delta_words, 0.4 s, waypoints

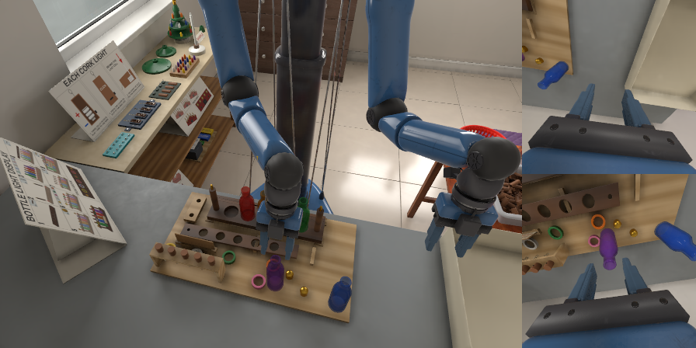R 19 680 376, -7 97 -25, 97 0 -26, 48. L 378 613 343, -5 98 -20, 97 0 -26, 50. Base. Camera 855, -2 74 67, 100 3 0

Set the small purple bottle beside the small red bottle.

R left 2 down 27 near 8 tipaway 0 L right 0 B500500500
